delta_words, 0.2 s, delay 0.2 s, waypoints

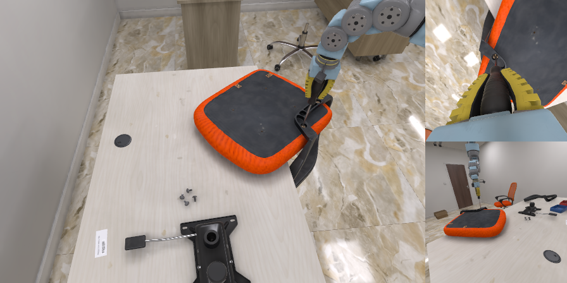R 336 608 686, -1 100 -1, -98 0 20, 17. Base. Camera 854, -1 78 63, 100 2 0

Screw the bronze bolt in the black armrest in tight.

R right 1 away 1 cw 51 close 13 B500500500
